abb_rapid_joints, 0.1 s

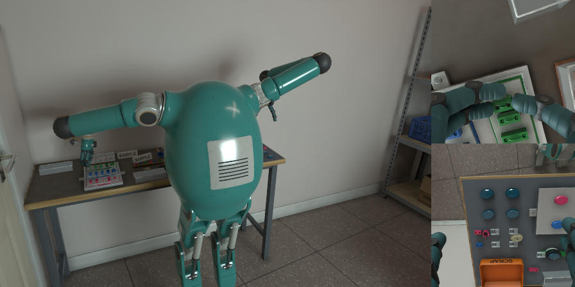R joints 72 127 -70 137 105 -69 -62, 251 -422 221, 0 -1 -100, 0 100 -1, 126, tips 0 -75 146, 12 74 147, -12 74 147. L joints 37 76 -37 92 -110 80 2, 432 488 36, 2 13 -99, 94 -35 -3, 11, tips 0 17 129, 12 -5 129, -12 -17 131. Torso joints 470. Base. Camera -1089 453 722, 85 -37 -38, -40 -92 1
T_ROB_R: MoveAbsJ [72.1,127.0,-70.4,137.3,105.3,-69.2,-61.7], vmax, fine, tool0;
T_ROB_R: g_MoveTo 126.1;
T_ROB_R: Set_thumb [0.0,-74.9,145.6];
T_ROB_R: Set_index [11.5,73.7,146.7];
T_ROB_R: Set_middle [-11.5,73.7,146.7];
T_ROB_L: MoveAbsJ [37.0,75.8,-36.6,92.1,-110.2,80.4,1.9], vmax, fine, tool0;
T_ROB_L: g_MoveTo 11.3;
T_ROB_L: Set_thumb [0.0,17.4,129.2];
T_ROB_L: Set_index [11.5,-5.4,129.4];
T_ROB_L: Set_middle [-11.5,-16.6,130.7];
Set_torso [469.8];
Set_base [0.0,0.0,0.0];

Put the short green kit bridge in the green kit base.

T_ROB_R: Set_index [11.5,73.6,146.8];
T_ROB_R: Set_middle [-11.5,73.6,146.8];
T_ROB_L: MoveAbsJ [36.8,75.3,-36.8,91.8,-110.7,79.8,1.9], vmax, fine, tool0;
T_ROB_L: g_MoveTo 7.5;
T_ROB_L: Set_thumb [0.0,15.7,128.4];
T_ROB_L: Set_index [11.5,-5.9,129.0];
T_ROB_L: Set_middle [-11.5,-12.9,129.4];
